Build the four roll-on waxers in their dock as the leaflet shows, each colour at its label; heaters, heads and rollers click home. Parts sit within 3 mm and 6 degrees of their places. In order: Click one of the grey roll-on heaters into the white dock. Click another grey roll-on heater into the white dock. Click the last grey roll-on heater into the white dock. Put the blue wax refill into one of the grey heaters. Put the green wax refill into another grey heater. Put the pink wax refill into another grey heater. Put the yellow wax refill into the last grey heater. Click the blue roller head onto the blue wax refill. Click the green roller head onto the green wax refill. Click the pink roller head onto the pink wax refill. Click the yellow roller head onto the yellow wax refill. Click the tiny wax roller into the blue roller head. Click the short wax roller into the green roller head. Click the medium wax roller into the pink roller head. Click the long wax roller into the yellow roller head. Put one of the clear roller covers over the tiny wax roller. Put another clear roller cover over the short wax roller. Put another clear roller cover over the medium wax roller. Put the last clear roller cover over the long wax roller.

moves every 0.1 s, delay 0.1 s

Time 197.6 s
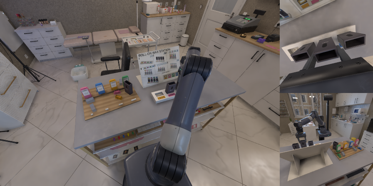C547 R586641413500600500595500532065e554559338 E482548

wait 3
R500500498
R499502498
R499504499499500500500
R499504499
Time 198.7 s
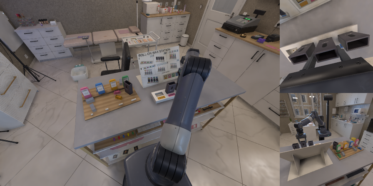C547 R586644413500600499595500532065e555561339 E482548

R500504499
R500504499
R500505499
R500504499
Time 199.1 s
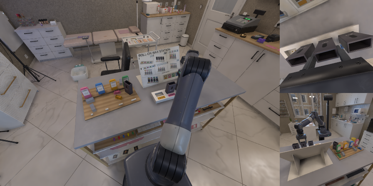C547 R586647413500600499595500532065e555561339 E482548

R499504499
R499504499
R500505499
R500506499
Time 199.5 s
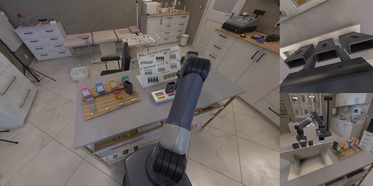C547 R586648413500600499595500532065e555562340 E482548

R500509499
R500511499
R500513499
hold
R500511499
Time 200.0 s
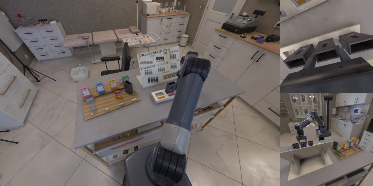C547 R587649413500600499595500532065e555562340 E482548

R500509499
R500506499
R500504499
R500501499
R500499499
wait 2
R500499499500500500513
hold
